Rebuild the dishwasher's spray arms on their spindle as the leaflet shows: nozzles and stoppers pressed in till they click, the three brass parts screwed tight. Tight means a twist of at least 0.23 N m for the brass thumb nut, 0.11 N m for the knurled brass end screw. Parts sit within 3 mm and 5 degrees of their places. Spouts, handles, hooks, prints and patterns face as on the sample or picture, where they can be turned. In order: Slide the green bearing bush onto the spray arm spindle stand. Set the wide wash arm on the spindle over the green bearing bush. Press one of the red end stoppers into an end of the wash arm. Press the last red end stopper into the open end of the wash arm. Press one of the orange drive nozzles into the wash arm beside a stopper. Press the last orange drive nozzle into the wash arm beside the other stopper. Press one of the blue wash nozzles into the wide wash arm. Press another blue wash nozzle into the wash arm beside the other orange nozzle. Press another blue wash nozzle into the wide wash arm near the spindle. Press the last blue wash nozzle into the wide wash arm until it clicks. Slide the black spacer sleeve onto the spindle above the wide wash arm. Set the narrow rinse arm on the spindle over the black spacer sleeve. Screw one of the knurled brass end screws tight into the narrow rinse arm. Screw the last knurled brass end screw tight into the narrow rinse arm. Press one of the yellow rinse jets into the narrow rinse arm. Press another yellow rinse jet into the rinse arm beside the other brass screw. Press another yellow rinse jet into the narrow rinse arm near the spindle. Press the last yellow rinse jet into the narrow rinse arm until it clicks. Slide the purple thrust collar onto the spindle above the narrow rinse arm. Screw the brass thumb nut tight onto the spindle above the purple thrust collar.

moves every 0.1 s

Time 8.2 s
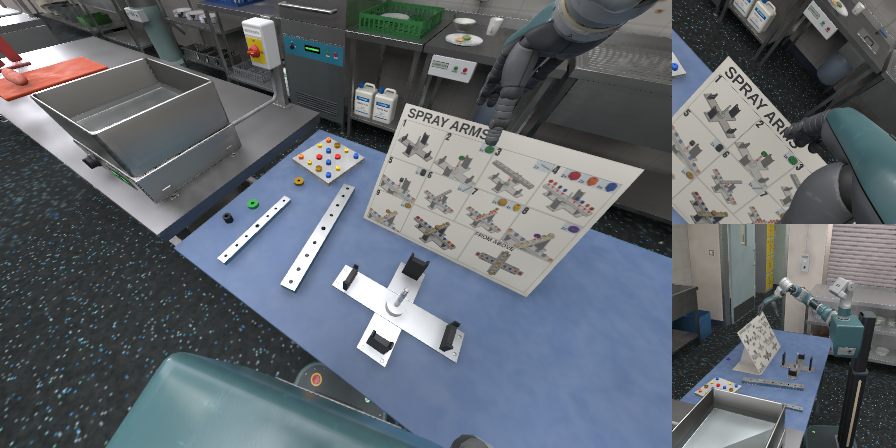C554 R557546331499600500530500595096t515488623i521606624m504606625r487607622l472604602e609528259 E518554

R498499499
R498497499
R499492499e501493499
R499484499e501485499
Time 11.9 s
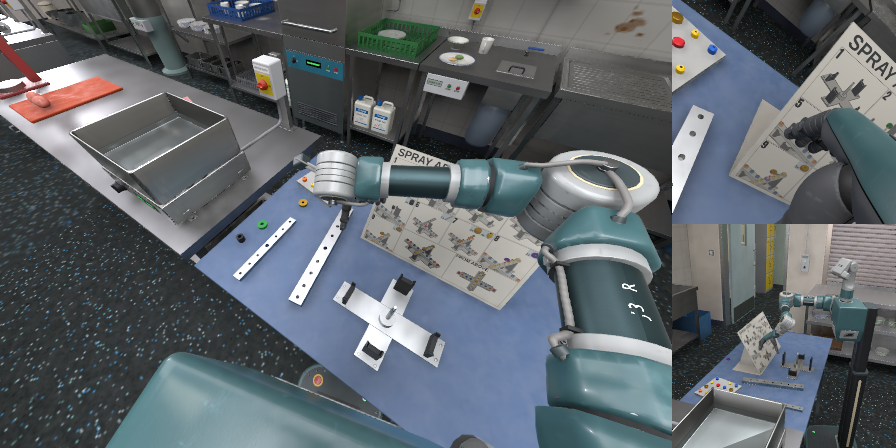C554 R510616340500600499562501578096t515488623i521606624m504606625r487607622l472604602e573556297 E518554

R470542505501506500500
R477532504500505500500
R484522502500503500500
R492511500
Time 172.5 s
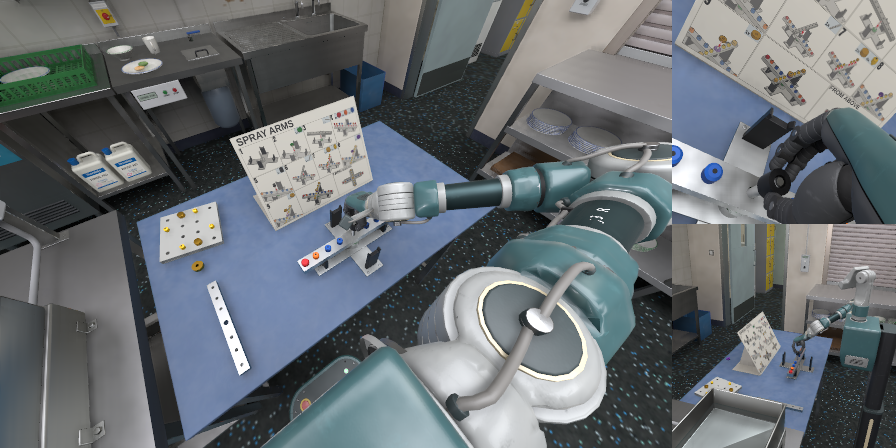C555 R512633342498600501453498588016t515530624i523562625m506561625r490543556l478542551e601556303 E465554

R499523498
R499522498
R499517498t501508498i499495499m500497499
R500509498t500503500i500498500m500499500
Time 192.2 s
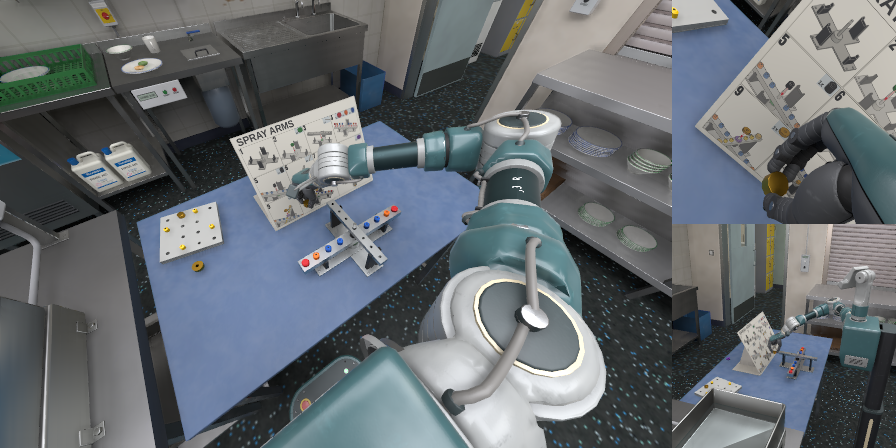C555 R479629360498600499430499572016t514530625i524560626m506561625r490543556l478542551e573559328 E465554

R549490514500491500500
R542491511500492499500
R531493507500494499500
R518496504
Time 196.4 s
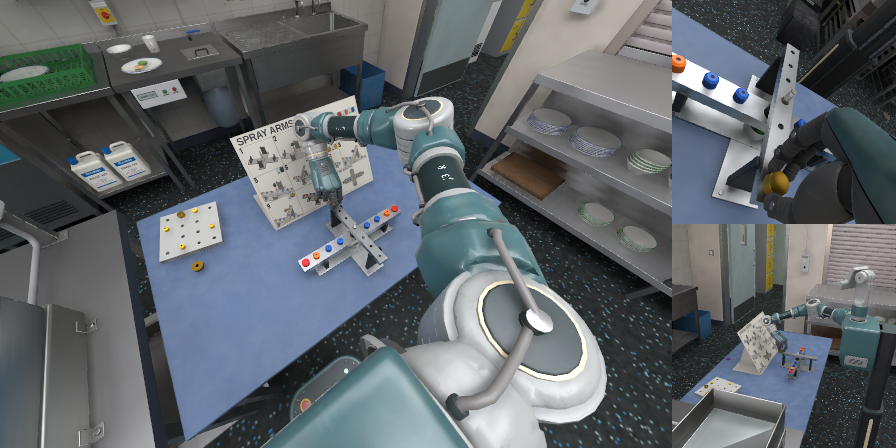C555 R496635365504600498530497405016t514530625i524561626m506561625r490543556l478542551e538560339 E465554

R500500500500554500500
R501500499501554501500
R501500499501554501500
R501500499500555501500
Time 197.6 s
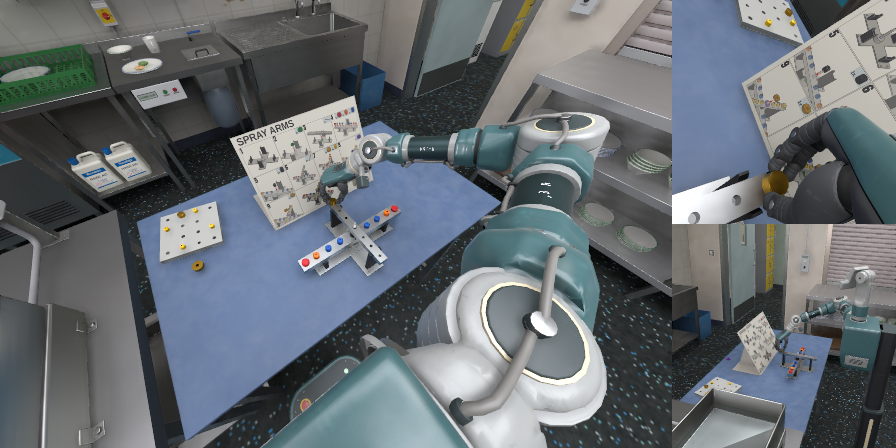C555 R496635366497600497403497526016t515530625i524561626m506561625r490543556l478542551e584556321 E465554

R499500497501517500500t500502500i500498500m500499500
R499500497501508500500t500499500i500501500m500501500
R499500497t500499500i500501500m500501500
Rt500498500i500502500m500502500
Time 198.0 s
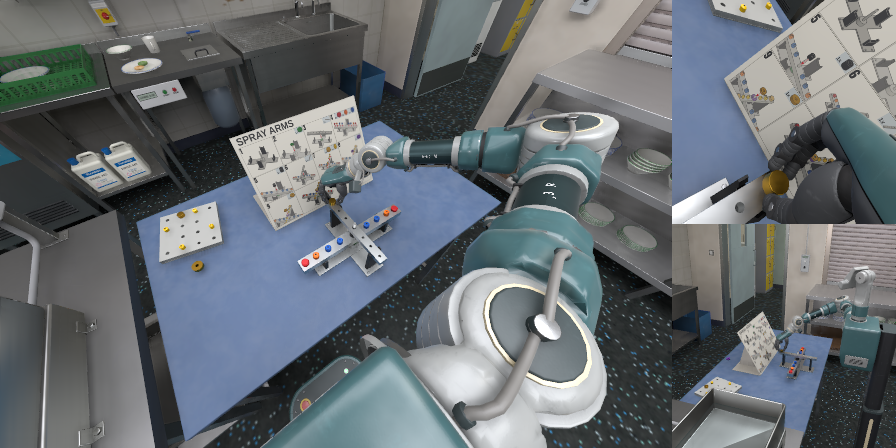C555 R495635365496600498407497537019t515529625i524563626m506563626r490543556l478542551e585556320 E465554

Rt500498500i500502500m500502500
Rt500494500i499507500m500506500r500499502l500499501
Rt500496500r500498503l501498503
Ri500504500r500498506l501498505
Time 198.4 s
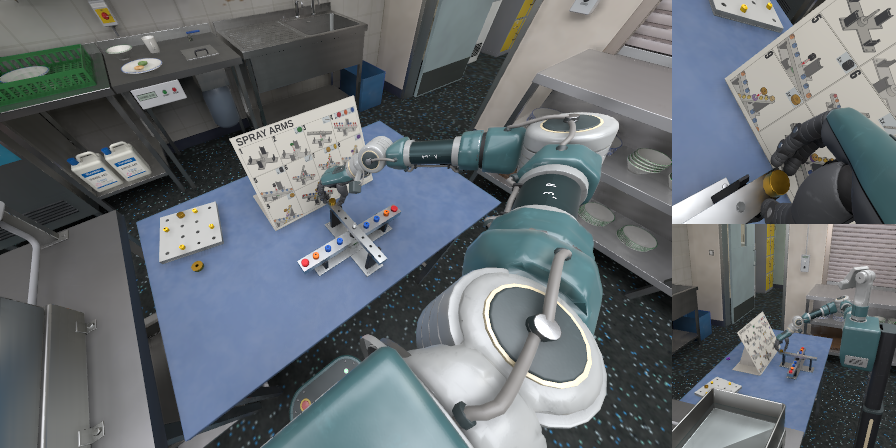C555 R495635365496600498407497536030t515524625i524569626m506569626r490542558l478540553e585556320 E465554

R499499498r500499504l500499503
Ri500500499
Rr500500502l500500502
R499499498
Rr500500502
R499499498r500500502l501500502
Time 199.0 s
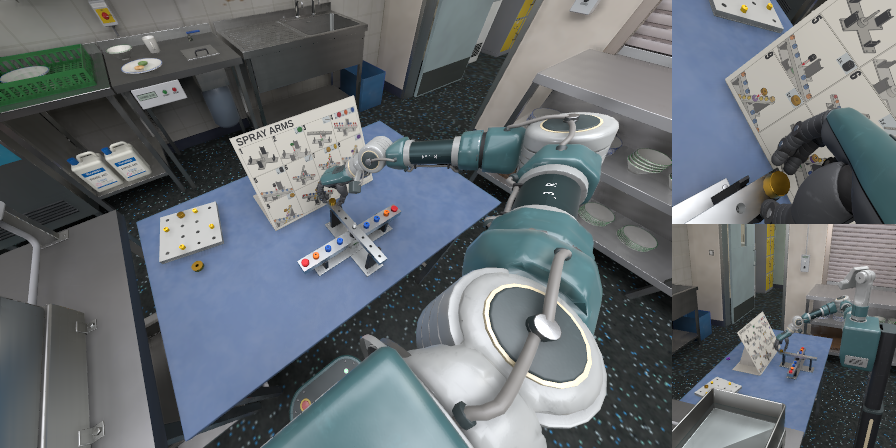C555 R495635365496600498407497536031t514524625i524570625m506569626r490541563l478539557e585556320 E465554

R499499498500493500500r500500502
R500499498500481500500
R500500499500472500500r500499501l500500501
R499499499500464500500r500499501
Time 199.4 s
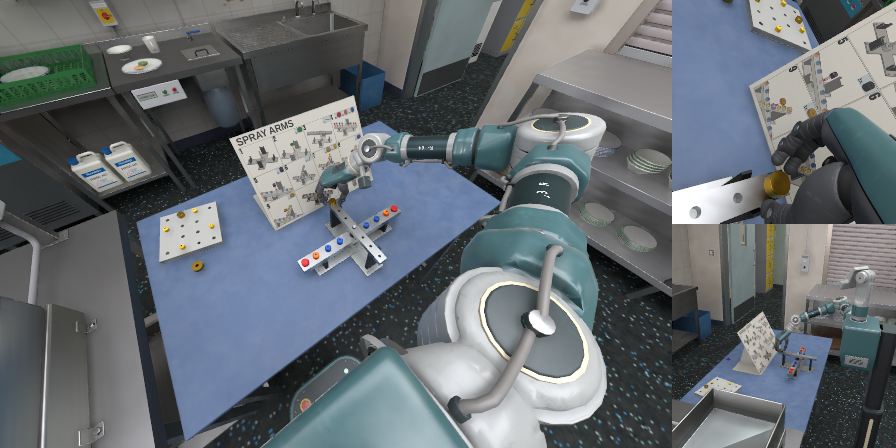C555 R495635365497600497400497508031t514524625i524570625m506569626r490541565l479539559e583557322 E465554

R498499498500457500500
R498499498500452500500
R499499498501448500500
R499498498501445500500
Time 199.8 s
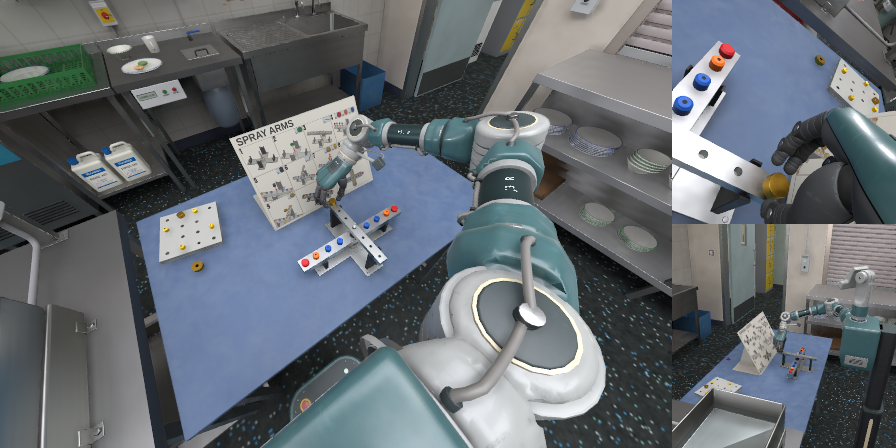C555 R495635365499600496413497450031t514524625i524570625m506569626r490540566l479539559e571560329 E465554

R499499498500444500500
R499499498500444499500
R500499498501444499500
R500499498501444499500
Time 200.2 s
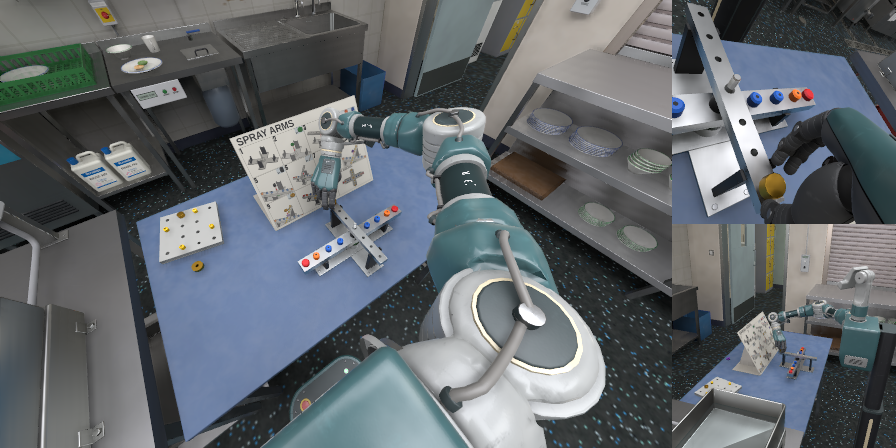C555 R495635364501600497485497401031t514524625i524570625m506569626r490540566l479539559e551563336 E465554

R501499499501445499500e458497508
R501499499501445499500
R501499499501444500500
R501500499501444500500
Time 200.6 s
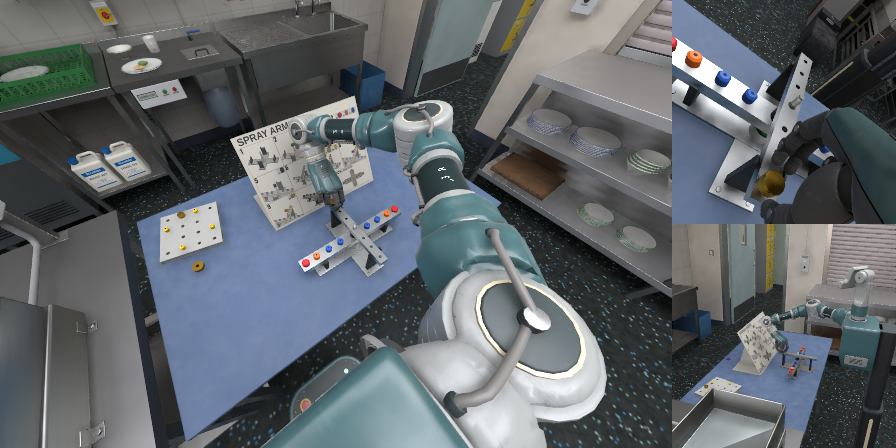C555 R496635365502600498560497420031t514524625i524570625m506569626r490540566l479539559e539561338 E465554

R501500499502444500500e490484502
R501499499501444500500
R500499499501445500500
R500500499500445500500
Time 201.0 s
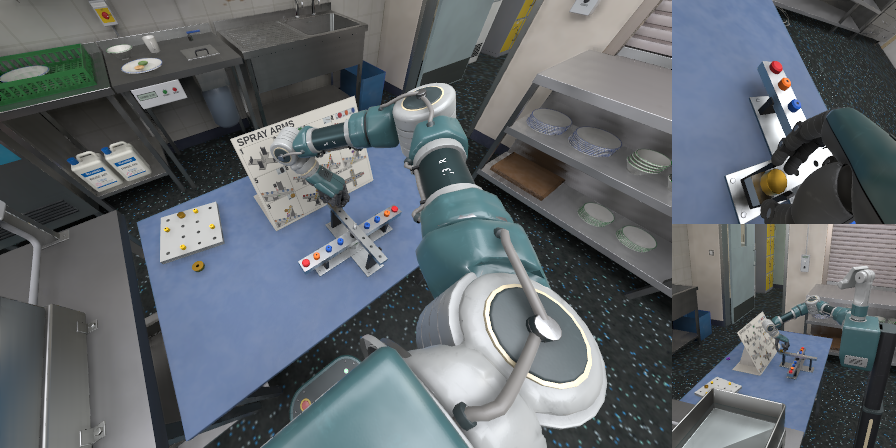C555 R496635365501600501599499487031t514524625i524570625m506569626r490540566l479539559e538555339 E465554

R501500499500445500500
R501499499500445500500
R500499498500445500500e528485495
R500499498500445500500
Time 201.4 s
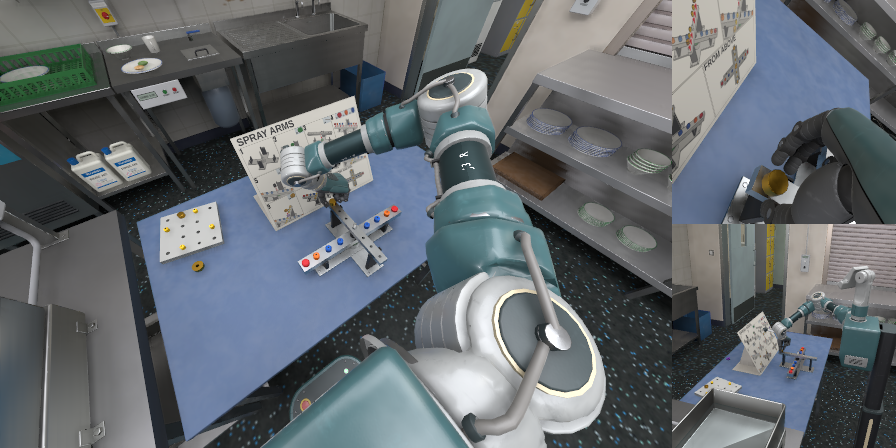C555 R496635365500600501584499554031t515524625i524570625m506569626r490540566l479539559e547550338 E465554

R500500498500445500500e544498489
R500500499500446500500
R500500499500446501500e554509480
R500499499500445501500
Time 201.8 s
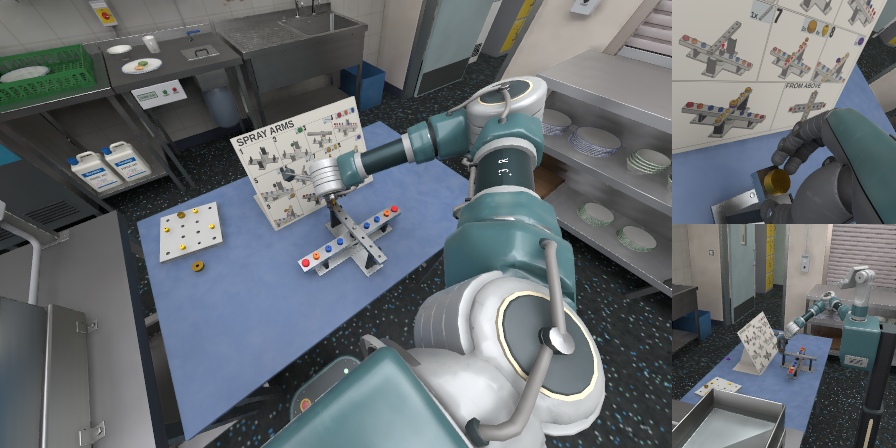C555 R495635365499600500511500599031t515524625i524570625m506569626r490540566l479539559e565550332 E465554

R501500499500445500500e552511473
R500499499500449500500
R500499500500455501500
R499498501500460501500
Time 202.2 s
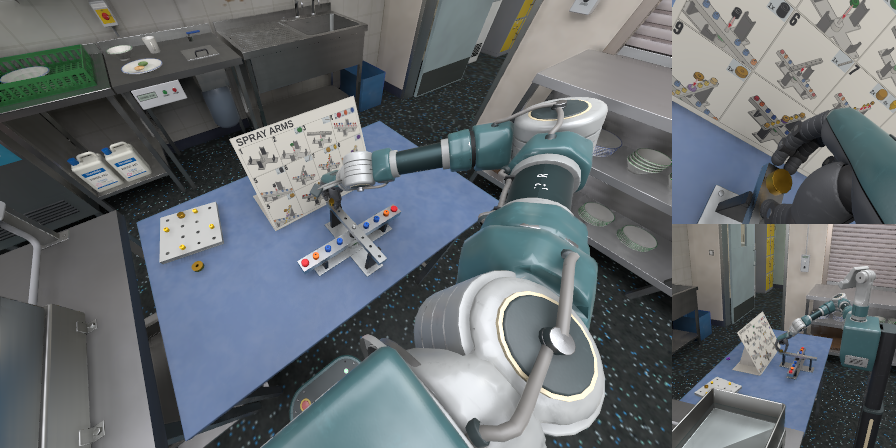C555 R495635364499600499443500582031t515524625i524570625m506569626r490540566l479539559e581552323 E465554

R500499501500465501500
R500498500500470501500t501504499i500499500m500497499e507502495
R500499499500482501500t500507499i500494500m500494499
R500499498501494500500t500506500i500489501m500494500
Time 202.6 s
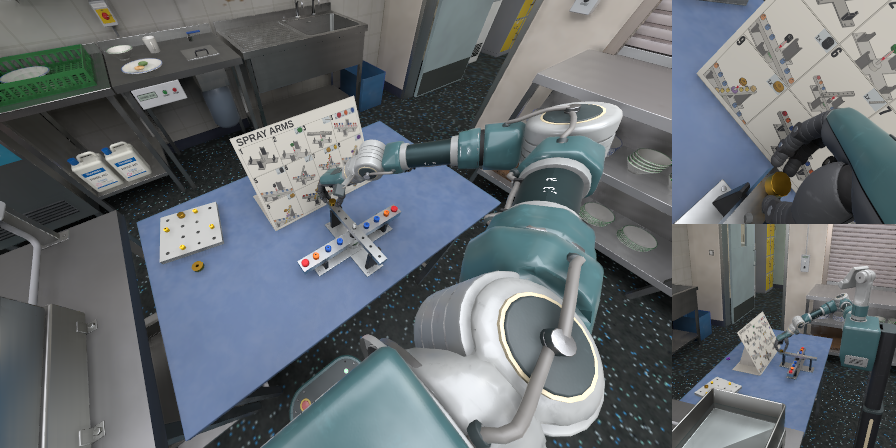C555 R495635365499600499419500558023t515528624i524566625m506565625r490540566l479539559e584553321 E465554

Ri500493500m500495500
R500499498500501500500t500503500i500495500m499500500
Rt501503499i500500499m500498499
Rt501508498i499498499m500497499r500500498l500500498
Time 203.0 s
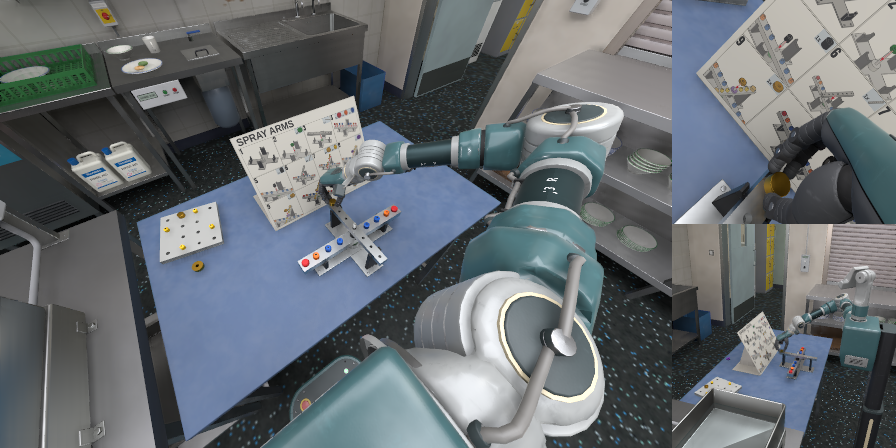C555 R495635364499600499419500559018t515530624i524562625m506564625r490540566l479539559e584553320 E465554

Rt501511497i499496498m500494498r500500497l501500497
Rt501510497
Rt501510497i499494499m500493498r500500497l501501497
Rr500500497
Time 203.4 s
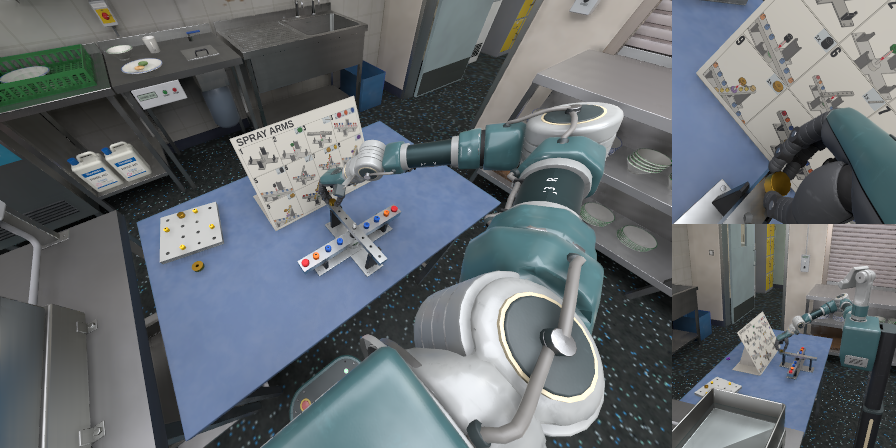C555 R495635365499600499419500559016t515531624i524561625m506563625r490540562l479540556e584553320 E465554

R500500499l500500498
Rr500500497l500500498
hold
Rt500511497r500501497l500501498
R500500498500505499500
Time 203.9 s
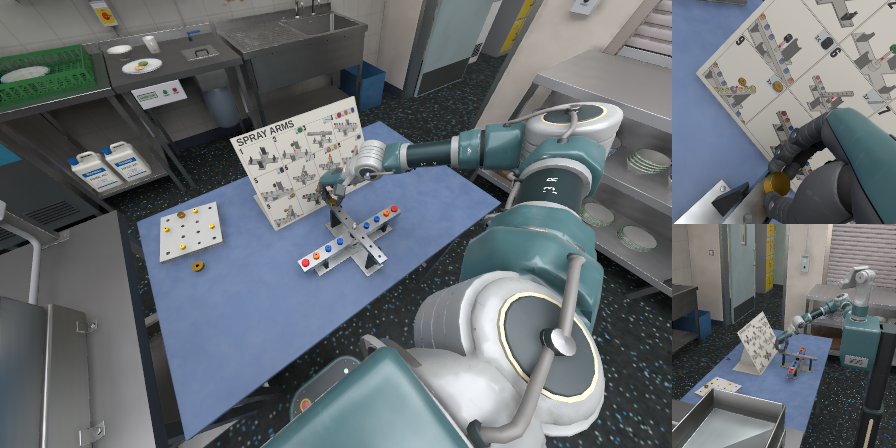C555 R495635365499600499419500559016t515531624i523560626m507563625r490540558l479540553e585553321 E465554

R500500498500517499500
R500500498500529500500r500501499l500501499
R500500498500538500500
R500500499500543500500
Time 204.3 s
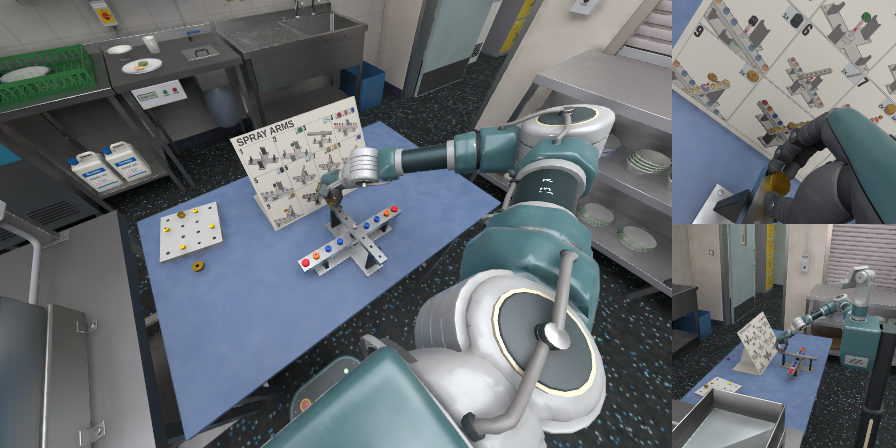C555 R495635365499600499439500579016t515531624i524561626m507563626r490541557l478541552e583554322 E465554

R500500499500548500500r499501499l500500499
R500500498500552500500
R500500498500555499500
R500500498500555499500
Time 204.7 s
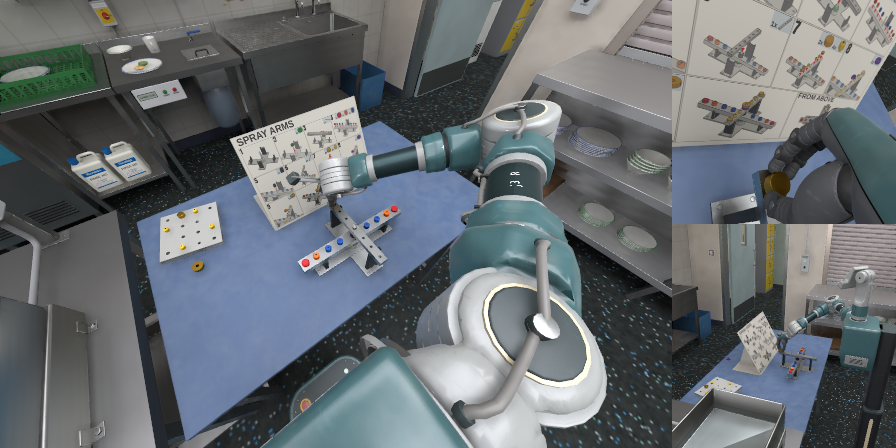C555 R495635365498600500504500600016t515531624i524561626m507563626r490542556l478542551e570556330 E465554

R500500497500555499500e455506519
R501500497500555499500
R501500497500555499500
R501500497499555500500e463507509
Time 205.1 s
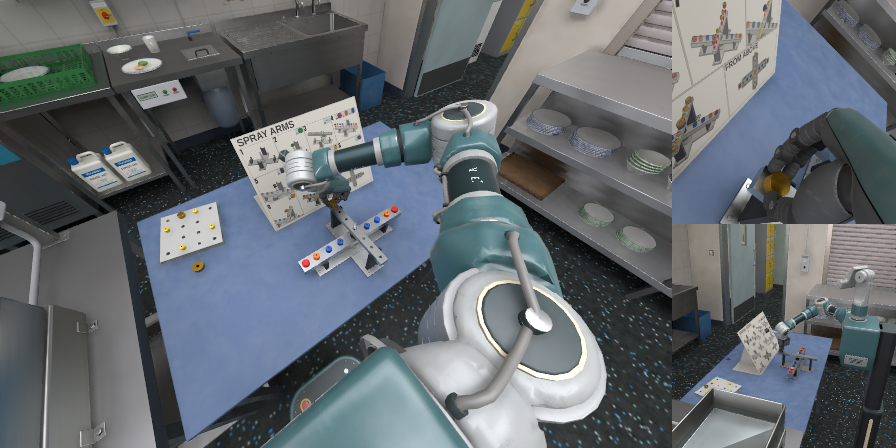C555 R495635365499600501574500567016t515531624i524561626m507563626r490542556l478542551e553560336 E465554

R501500497499555500500e466497507
R500499497499555500500e467487506
R500499498500555500500e472486504
R500499498500555500500
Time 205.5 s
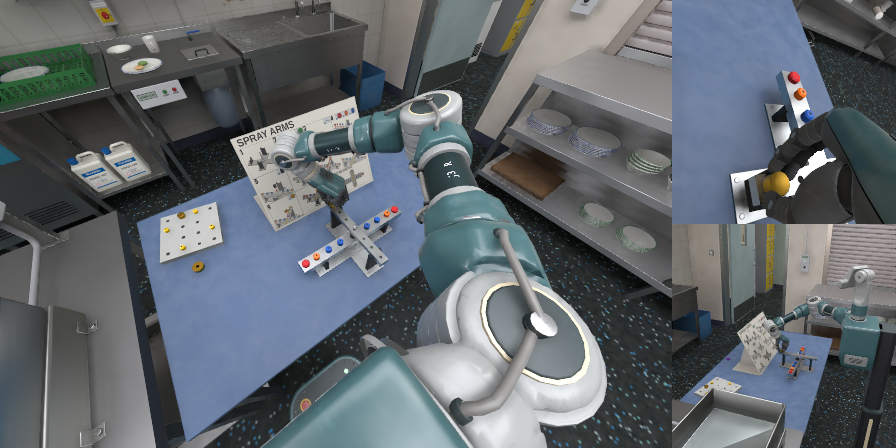C555 R496636365500600501599500485016t516531624i524561626m507562625r490542556l478542551e540557338 E465554

R500499498500555500500
R500500498500555501500
R500500499500555501500t498511497i499496498r500501500
R500500499500555501500
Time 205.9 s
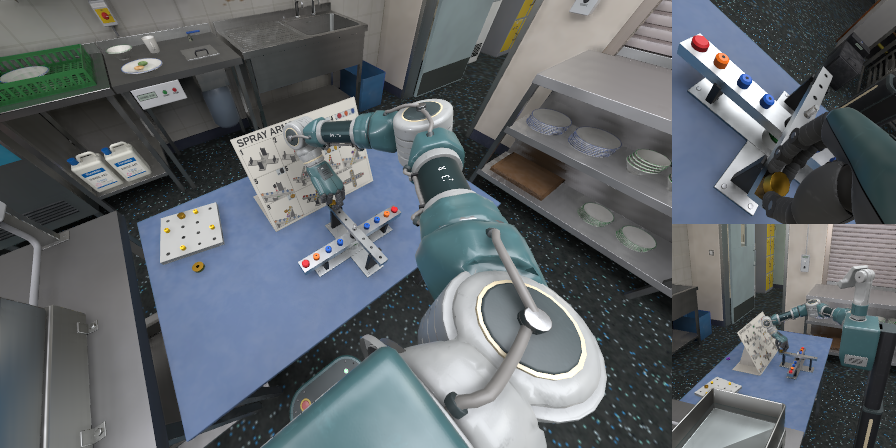C555 R496636365501600500567499426016t516530624i524560626m507562625r490542556l478542551e539561338 E465554

R500500499500555501500e520505497
R500500499501555501500
R500500499501555500500
R500499499500555500500
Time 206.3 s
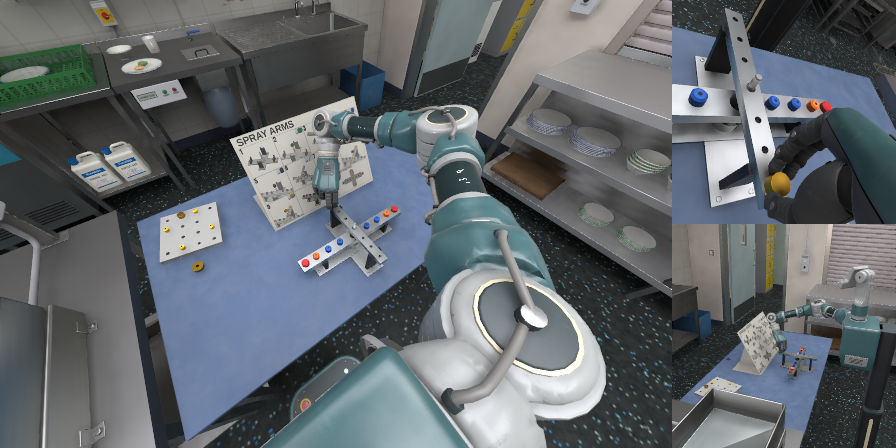C555 R496636365501600500484500401016t514531624i524560625m507563626r490543556l478542551e550562337 E465554

R500499499500555500500
R500500499500555501500
R500500499501555501500
R501499500501555500500
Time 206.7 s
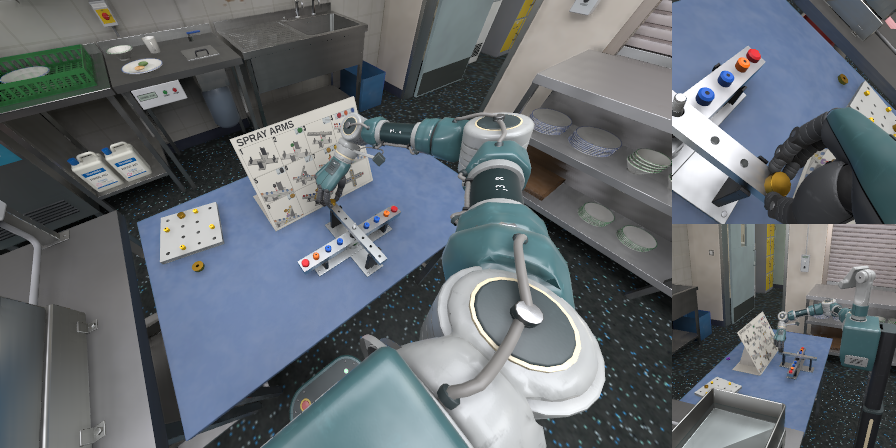C555 R496636365501600499419500442016t514531624i524561625m507563626r490543556l478542551e569561330 E465554

R500499499500551500500
R500500499500547501500t501510497i500496499m499493496
R500500500501543500500
R500500499501536500500
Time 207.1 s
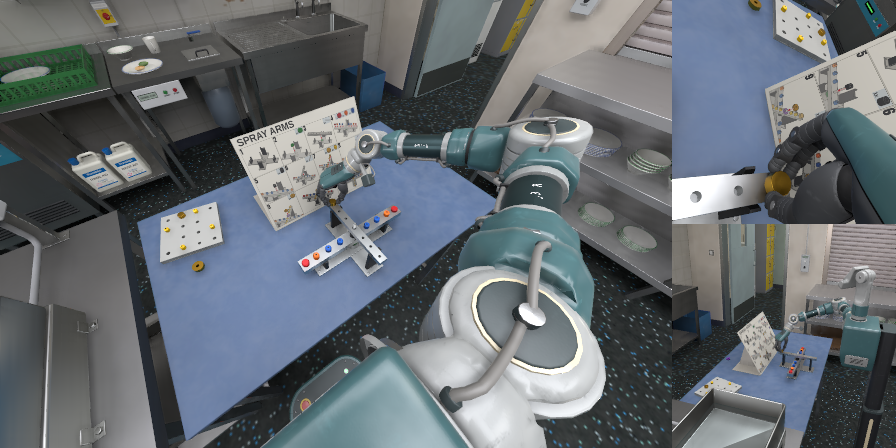C555 R496636365500600499400500507016t514531624i524561625m506563625r490543556l478542551e582558322 E465554

R500499499500529500500t500507498i499497499m500494498
R499499499500519501500t500503500i499499500m500498500
R499499498500509501500t500499500i500501500m500501500
R499499498500503500500t500499500i500502500m500502500
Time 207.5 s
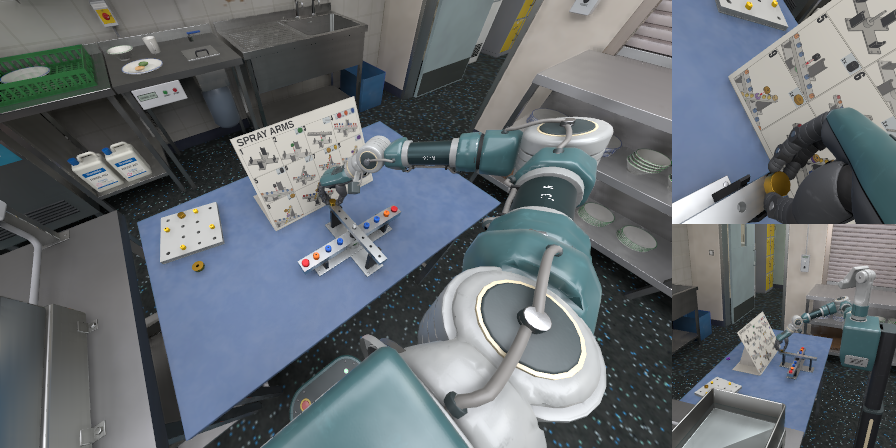C555 R495635365499600499406499535018t514530624i524561625m506564625r490543556l478542551e585557320 E465554

Rt500499500i500502500m500502500
Rt500498500i500502500m500502500
Rt500496500i500506500m500504500r500499501l500499501
Rt500496500r500500503
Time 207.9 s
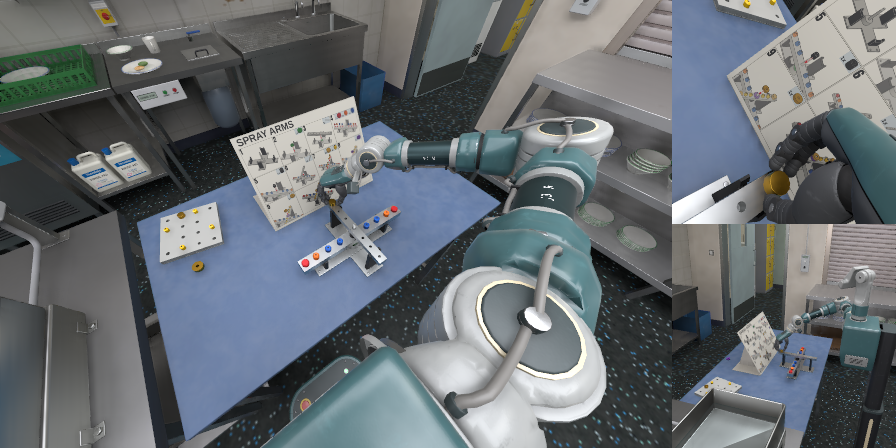C555 R495635365499600499407500536023t514528624i524565625m506567625r490543556l478541551e585557320 E465554

Rr500499504l500499504
R499500498500498500500r500497505l501498505
R500500498500487499500t501499500r500498506l501499506
R500500498500476499500l501500503
